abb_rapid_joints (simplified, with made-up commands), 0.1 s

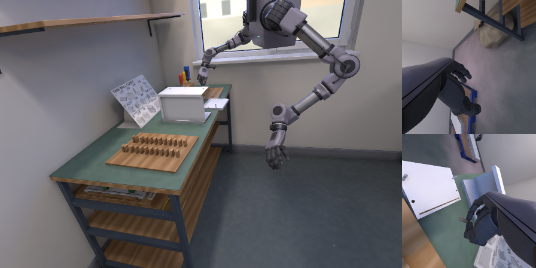R joints -21 66 110 95 -48 -97, 392 -427 938, 44 -5 -90, 1 100 -5, 0, tips 15 40 108, 22 57 110, 5 45 63, -12 42 56, -28 40 51. L joints -52 24 105 -39 -55 60, 108 501 816, -31 47 -83, -88 -48 6, 65, tips 15 -6 124, 24 -87 125, 5 -87 125, -14 -86 122, -36 -87 109. Torso joints 559. Base. Camera 439 1276 1417, 0 -88 -47, -99 6 -11
T_ROB_R: MoveAbsJ [-21.2,66.0,109.5,94.6,-48.5,-96.8], v10, fine, tool0;
T_ROB_R: g_MoveTo 0.0;
T_ROB_R: Set_thumb [15.4,40.4,108.4];
T_ROB_R: Set_index [21.8,56.9,109.7];
T_ROB_R: Set_middle [5.0,44.5,62.6];
T_ROB_R: Set_ring [-11.7,42.1,55.9];
T_ROB_R: Set_little [-27.6,39.6,51.1];
T_ROB_L: MoveAbsJ [-52.1,24.2,104.9,-39.1,-54.6,60.3], v10, fine, tool0;
T_ROB_L: g_MoveTo 65.4;
T_ROB_L: Set_thumb [14.8,-6.5,124.1];
T_ROB_L: Set_index [24.1,-86.9,125.3];
T_ROB_L: Set_middle [5.0,-86.7,125.4];
T_ROB_L: Set_ring [-14.3,-86.4,122.2];
T_ROB_L: Set_little [-36.5,-87.2,109.5];
Set_torso [559.0];
Set_base [0.0,0.0,0.0];

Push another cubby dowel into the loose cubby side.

T_ROB_R: MoveAbsJ [-22.4,66.5,115.6,94.3,-40.8,-95.5], v300, fine, tool0;
T_ROB_R: g_MoveTo 0.3;
T_ROB_R: Set_thumb [16.5,47.3,104.3];
T_ROB_R: Set_index [20.9,49.4,105.6];
T_ROB_R: Set_middle [5.0,44.6,62.7];
T_ROB_R: Set_ring [-11.6,42.1,55.8];
T_ROB_R: Set_little [-27.2,38.7,51.7];
T_ROB_L: MoveAbsJ [-52.1,24.2,104.8,-39.2,-54.6,60.3], v10, fine, tool0;
T_ROB_L: g_MoveTo 65.2;
T_ROB_L: Set_thumb [14.9,-6.6,124.2];
T_ROB_L: Set_index [24.1,-87.1,125.3];
T_ROB_L: Set_middle [5.0,-86.6,125.3];
T_ROB_L: Set_ring [-14.4,-86.6,122.4];
T_ROB_L: Set_little [-37.0,-87.2,108.9];
Set_base [0.0,-0.1,0.0];
